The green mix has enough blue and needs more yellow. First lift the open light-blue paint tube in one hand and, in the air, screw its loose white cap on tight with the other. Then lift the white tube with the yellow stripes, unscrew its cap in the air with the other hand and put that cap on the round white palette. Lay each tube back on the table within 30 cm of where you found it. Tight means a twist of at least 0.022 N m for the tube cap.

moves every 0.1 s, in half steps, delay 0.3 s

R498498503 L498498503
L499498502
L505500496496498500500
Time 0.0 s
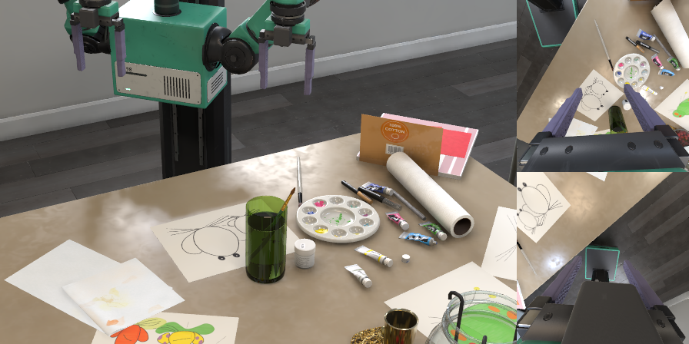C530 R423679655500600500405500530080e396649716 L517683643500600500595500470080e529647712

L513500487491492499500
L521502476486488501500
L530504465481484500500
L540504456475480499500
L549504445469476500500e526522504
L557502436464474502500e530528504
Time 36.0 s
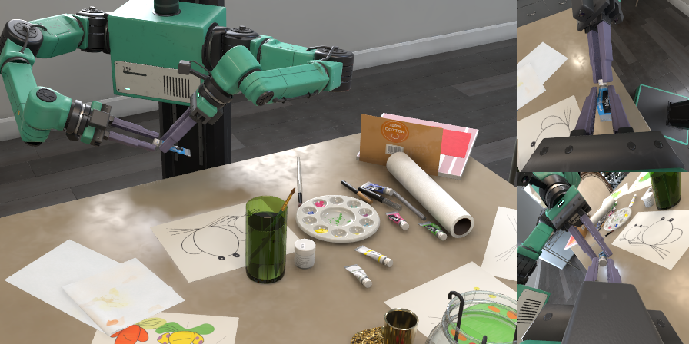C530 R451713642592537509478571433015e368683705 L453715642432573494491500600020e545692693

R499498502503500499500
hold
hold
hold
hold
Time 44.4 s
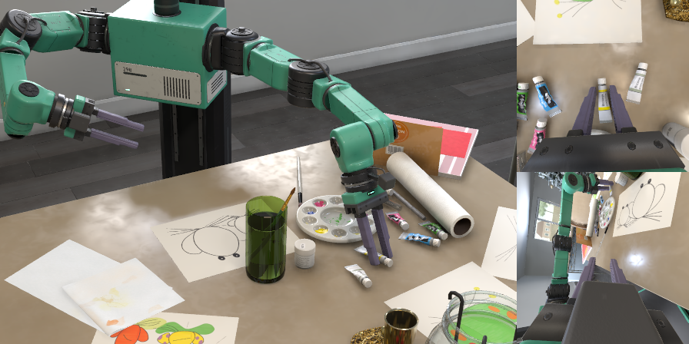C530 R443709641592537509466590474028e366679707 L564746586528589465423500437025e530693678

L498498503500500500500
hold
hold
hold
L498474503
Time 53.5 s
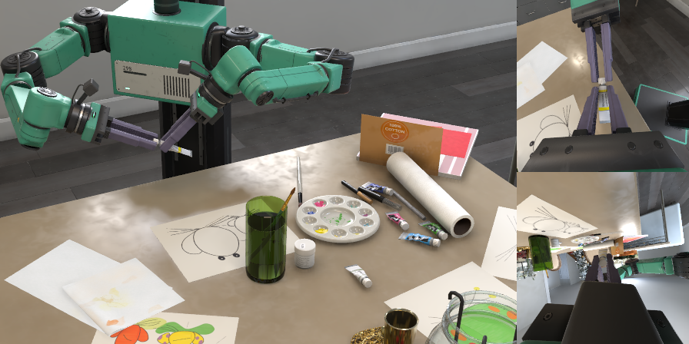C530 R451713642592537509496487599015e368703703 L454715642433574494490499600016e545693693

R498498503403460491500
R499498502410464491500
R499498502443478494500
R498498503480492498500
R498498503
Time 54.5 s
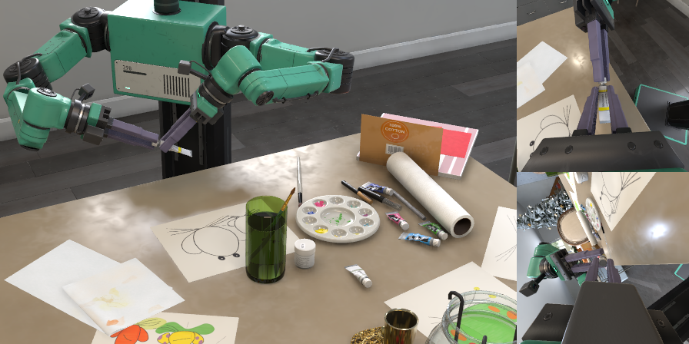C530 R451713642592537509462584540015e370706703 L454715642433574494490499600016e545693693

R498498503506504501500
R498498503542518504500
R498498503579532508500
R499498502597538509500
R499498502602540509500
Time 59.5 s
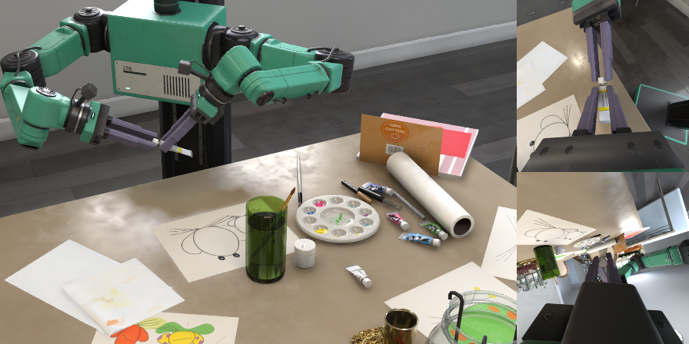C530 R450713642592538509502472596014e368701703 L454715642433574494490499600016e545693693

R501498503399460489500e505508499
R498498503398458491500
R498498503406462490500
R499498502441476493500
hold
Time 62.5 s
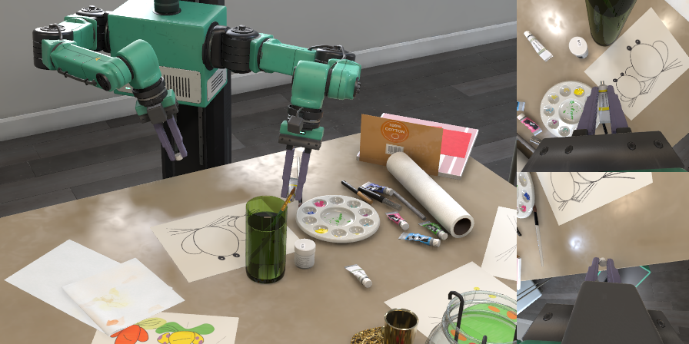C530 R462728653528596503404528492014e389683697 L523727609489596473401493514016e545691693

R514530511497490521500 L594504447487444487500
R511536509498494511500 L592504447484446488500
R505542508 L585508451483448490500
R501544505 L574514458483452490500
R499534502 L550532471487468490500
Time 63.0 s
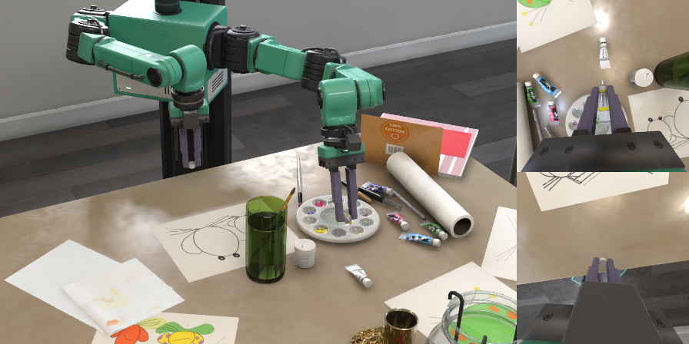C530 R468735656501600500402501479014e407680698 L550729595514594468408500462016e538690685

R499524502 L527550486
R498518503 L512554495497496498500
R500512504 L502548501
L498534503
R498500503500500500514 L496520502500502500510
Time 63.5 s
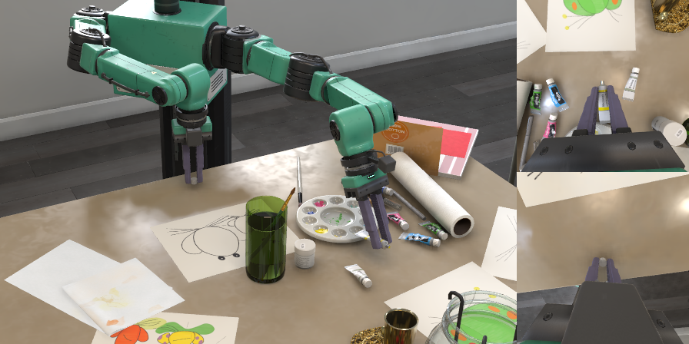C530 R468745657500600500402500478014e408684697 L564739586529589466423501437016e529690677

L497508505500502500508
hold
L498498503
hold
hold
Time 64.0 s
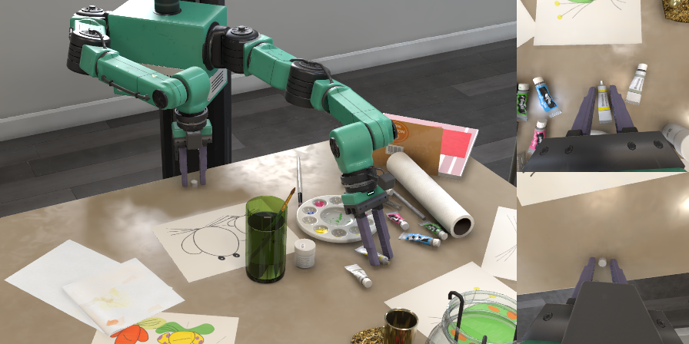C530 R468747657500600500402500478028e408685697 L564746586529589465423500437024e530694678

hold
hold
L497496505
hold
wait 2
R499472502 L494476510
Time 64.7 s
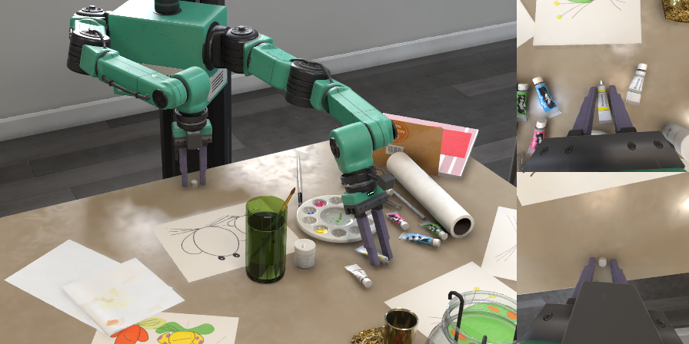C530 R468747657500600500402500478028e408685697 L564746586529589465422500437024e530694678

R496442502 L488450516
R486414508 L478422524
R466398515e477446512 L466410533502502501500e525468524
R429412525 L440428550510516499500
R396436534 L414458567519530495500
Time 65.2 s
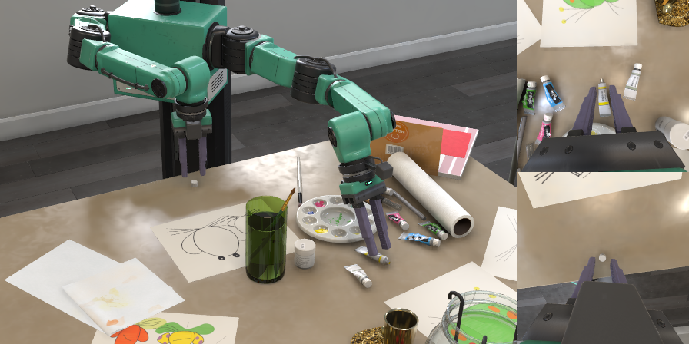C530 R468738657500600500402500478028e408682697 L563739588529589465423500437024e533692680

R380452538500500500500 L401482574524538495500
R376460540 L397496576524540498500
R379462540 L396500578523540500500
R389466539 L396502578523542500503
R412474531 L396502578523542500500
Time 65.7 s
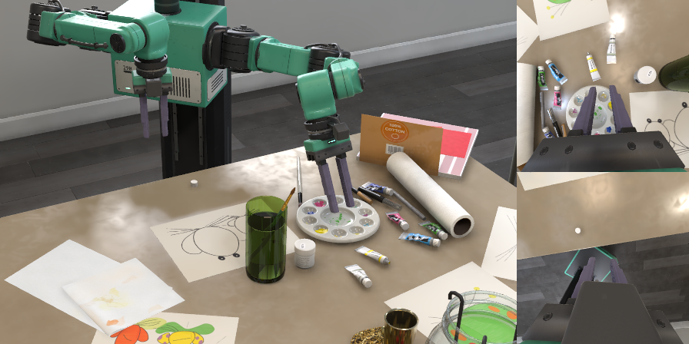C530 R444719664501600499402501478028e386670701 L543726603524592470410510457024e542689689

R438482522 L394502577522542502500
R468490511 L395502575523542504500
R490498506 L397500576520542505500
L397500576520544505500
L394500577520544505500e481490477
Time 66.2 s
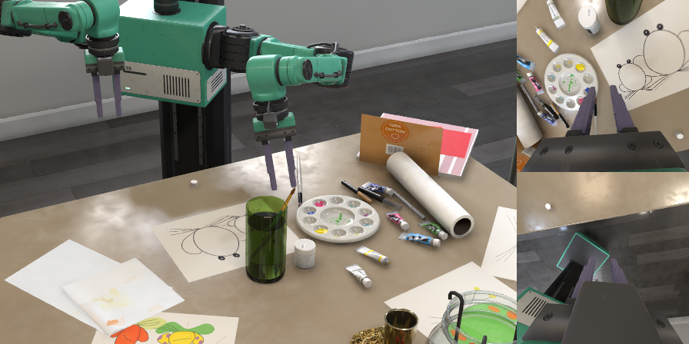C530 R421712672501600499402501478028e364670712 L514727624516597481401515497027e544690693

L391500577518544506500
L394500577516544507500
R499498502 L397500576515542509500
R499498502 L403504570514540511500
L431524550511528509500
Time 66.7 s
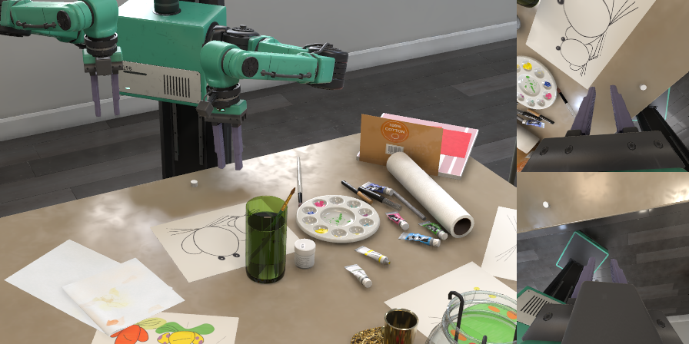C530 R421712672500600500402500478028e363670712 L486727644507599492408510538027e540688688

L462544529507514504500
L483542513502506504500
L494528506
L498514503
hold
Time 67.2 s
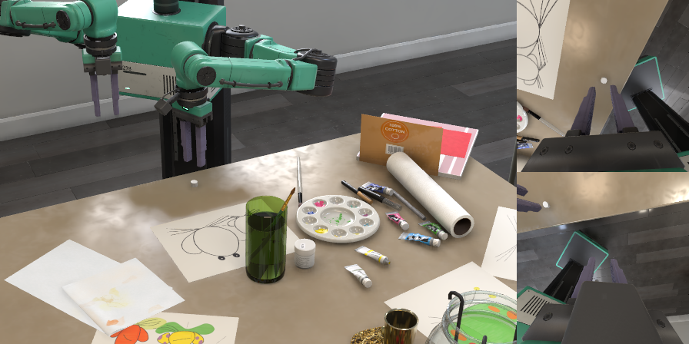C530 R420712672500600500402500478028e363670712 L468734657501600500420501561027e534689681

hold
hold
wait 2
L503498499
hold
hold
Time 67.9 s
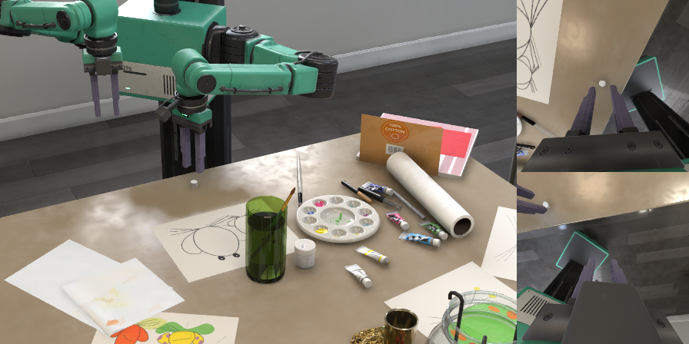C530 R421712672500600500402500478028e363670712 L468737657500600500421500561027e535691682

L499500502
hold
L499502502
L499522502
L497542501
L497542501
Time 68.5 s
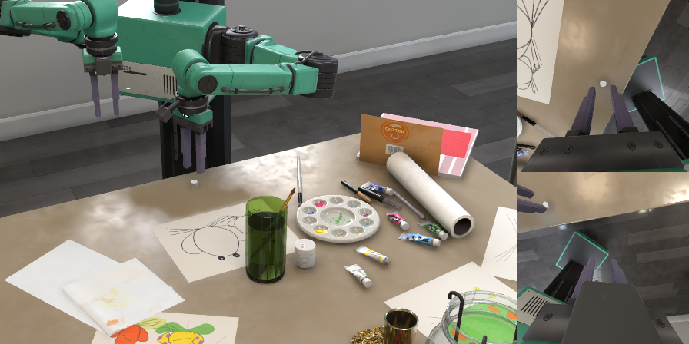C530 R421712672500600500402500478028e363670712 L468737657500600500421500561027e535691682

L499532502
L501516503
hold
L499498502
L499498502500500500492
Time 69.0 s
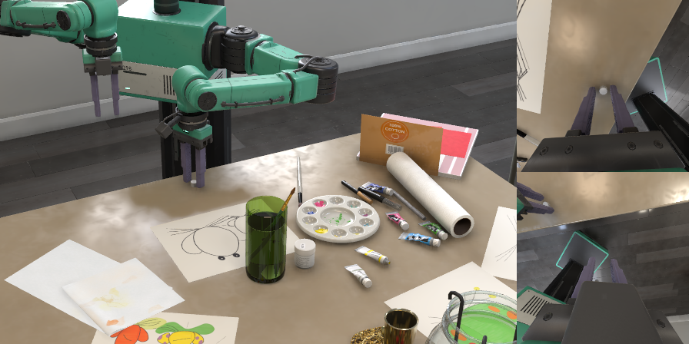C530 R421712672500600500402500478028e363670712 L468746657500600500421500561027e535693682

hold
L499498502500500500492
L499498502500500500492
L499498502500500500494
hold
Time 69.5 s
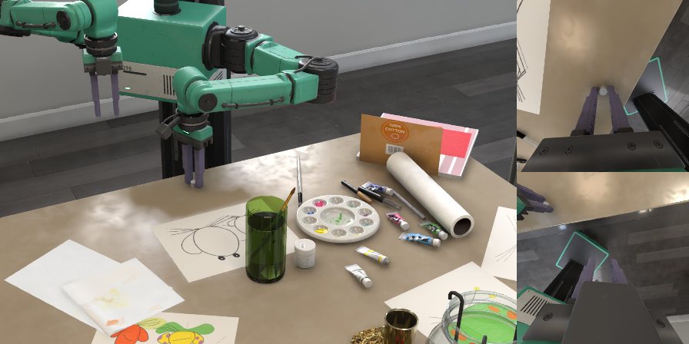C530 R421712672500600500402500478028e363670712 L468747657500600500421500561015e535693682

L499498502498500499494
hold
hold
L499474502500490500500
L502450501500478500500e498482499
L516434496500464500500e506478506
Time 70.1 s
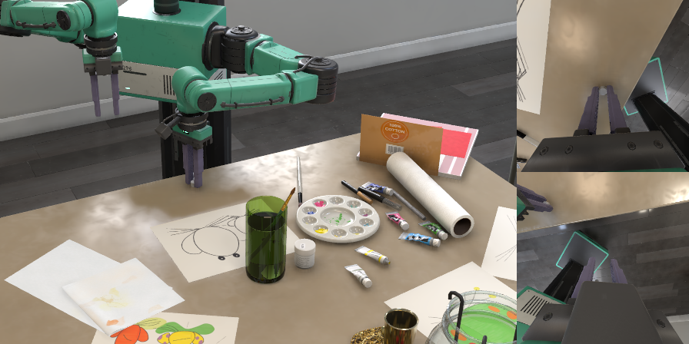C530 R421712672500600500402500478028e363670712 L468746657500600500421500561014e535693682

L539432486501454498500e512480514
Re501496503 L573458471501448498500
L602486461500444500500
L617500456500444500500
L618504454499444497500
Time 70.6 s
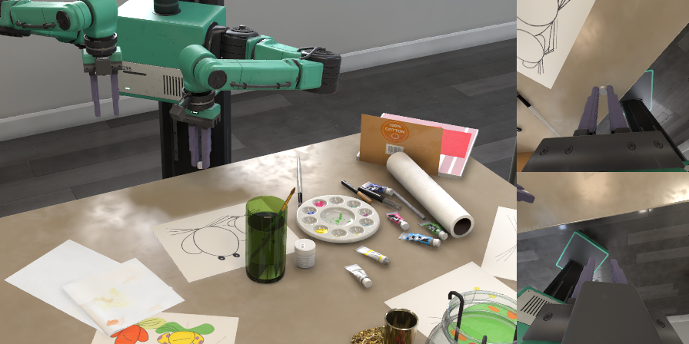C530 R420712672500600500402500478028e363670712 L474733654500600500406500534014e537689684

L616502453499444497500
L616502453499444497500
L616504453499444497500
L616504453499444497500
L615502455498446496500
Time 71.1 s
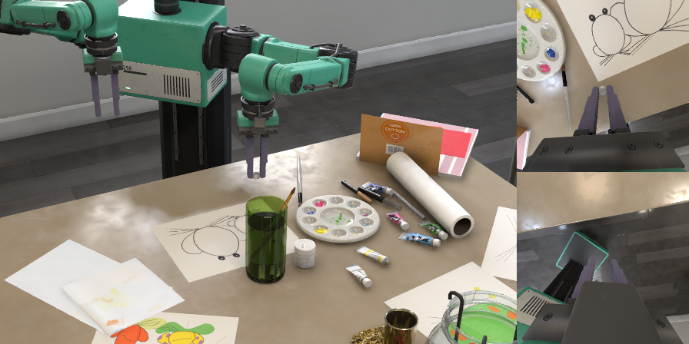C530 R421712672500600500402500478028e363669713 L506733641499600500402499481014e547692696

L610504456498448496500
L589510464498458496500
L562516474498470496500
L534526485498484496500
L509532496
